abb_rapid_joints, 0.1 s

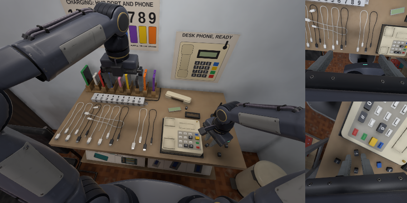R joints 12 17 16 123 -34 47 -94, 359 -223 912, -1 1 -100, 85 52 0, 23. L joints -27 13 -3 81 -18 94 23, 418 156 1167, 0 0 -100, 0 -100 0, 110. Torso joints 500. Base. Camera 50 8 1511, 66 8 -75, 12 -99 0
T_ROB_R: MoveAbsJ [12.2,17.1,15.8,122.8,-33.7,47.4,-94.0], vmax, fine, tool0;
T_ROB_R: g_MoveTo 23.1;
T_ROB_L: MoveAbsJ [-26.7,13.5,-3.4,81.0,-17.6,93.5,23.5], vmax, fine, tool0;
T_ROB_L: g_MoveTo 110.0;
Set_torso [499.6];
Set_base [0.0,0.0,0.0];

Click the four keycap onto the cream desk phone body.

T_ROB_R: MoveAbsJ [12.3,17.7,15.5,123.0,-35.1,46.8,-94.8], vmax, fine, tool0;
T_ROB_L: MoveAbsJ [-26.7,13.4,-3.4,81.1,-17.6,93.6,23.5], vmax, fine, tool0;
Set_base [0.1,0.2,0.0];
